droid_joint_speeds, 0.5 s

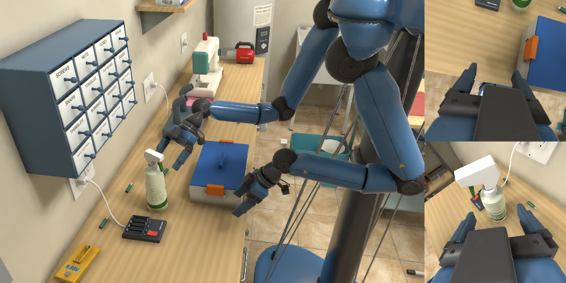R joints -23 15 89 31 -60 -38, 588 110 178, 44 67 -60, 84 -55 0, 94. L joints -8 -40 133 -8 -58 13, 322 208 112, 59 3 -81, 6 -100 0, 80. Torso joints 829. Base. Camera 258 1009 884, 15 -82 -55, -98 -18 0

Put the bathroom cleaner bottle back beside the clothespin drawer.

[-0.12, 0.24, -0.60, 0.05, 0.37, -0.11, 0.00, -0.01, 0.00, 0.00, -0.01, 0.00, 0.02, 0.15, 0.000, 0.000, 0.000, 0.000]
